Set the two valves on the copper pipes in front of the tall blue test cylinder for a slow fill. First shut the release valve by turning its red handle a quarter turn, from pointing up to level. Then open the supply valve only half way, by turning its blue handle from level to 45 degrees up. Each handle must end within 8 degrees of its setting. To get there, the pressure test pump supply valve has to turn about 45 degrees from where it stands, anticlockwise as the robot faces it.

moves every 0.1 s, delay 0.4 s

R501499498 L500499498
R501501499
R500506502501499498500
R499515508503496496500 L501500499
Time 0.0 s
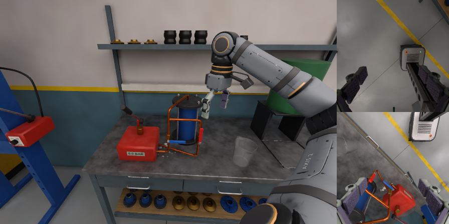C528 R544558364500600500425500434106e594537311 L380593236500600500575500566106e409509164

R498526515505493493500 L501500499
R497538522507490490500
R495548527510487488500
R493555529512484486500
R489559530514481485500e488548519
R486559529516479484500e488547515
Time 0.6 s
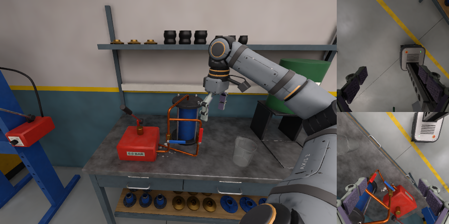C527 R543562366504600502428504431106e593540313 L380593236500600500575500566106e409509165

R482558526517478484500e489552510
R479553522518477485500
R477547517518478486500
R476539512518479487500
R477531507518482489500
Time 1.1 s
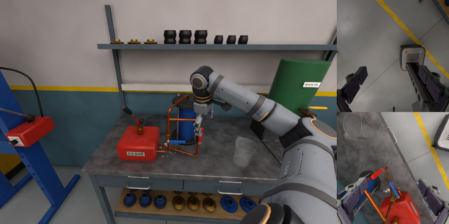C528 R540584378521596520448528420106e590556320 L380593236500600500575500566106e409509164

R479523503516485491500
R483516499514488493500
R486510497511490495500
R491506497508493496500
R495502498505496498500
